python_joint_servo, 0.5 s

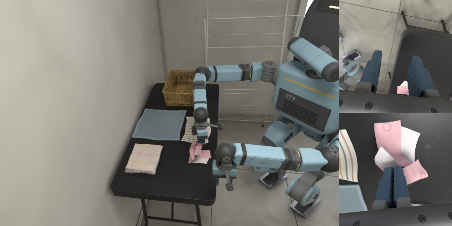R joints 93 36 -93 87 -87 89 -97, 666 -216 867, 0 0 -100, 52 85 0, 2. L joints 89 5 -76 45 80 -99 -96, 788 70 912, 0 0 -100, 71 -70 0, 41. Torso joints 111. Camera 1287 515 1783, -41 -69 -60, -82 57 -9
right.servo_j([1.630, 0.627, -1.626, 1.523, -1.518, 1.554, -1.701])
right.gripper.move(0.002)
left.servo_j([1.555, 0.092, -1.329, 0.794, 1.390, -1.734, -1.668])
left.gripper.move(0.041)
torso.move(0.111)

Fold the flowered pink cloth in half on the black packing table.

right.servo_j([1.699, 0.524, -1.576, 1.353, -1.479, 1.652, -2.125])
right.gripper.move(0.003)
